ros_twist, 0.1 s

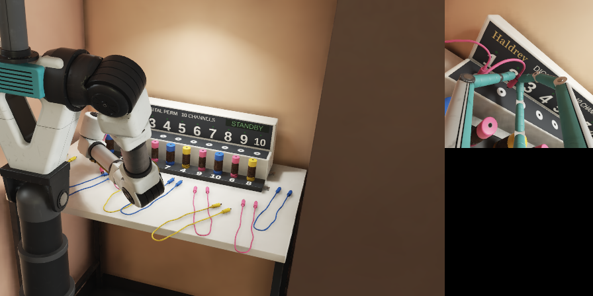R 717 65 155, 97 -4 -24, 0 -99 14, 4, tips 0 -14 197, 3 3 195, -4 5 197. Base. Camera -886 -646 864, 88 19 -43, 25 -97 8

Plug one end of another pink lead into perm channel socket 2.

twist: {linear: {x: 0.008, y: 0.001, z: -0.011}, angular: {x: 0.00, y: 0.00, z: 0.00}}
gripper: {position: 0.011}
thumb: {thumb_x: 0.000, thumb_y: 0.000, thumb_z: 0.000}
index: {index_x: 0.000, index_y: 0.000, index_z: 0.000}
middle: {middle_x: 0.000, middle_y: 0.000, middle_z: 0.000}
cmd_vel: {linear: {x: 0.000, y: 0.000}, angular: {z: 0.00}}
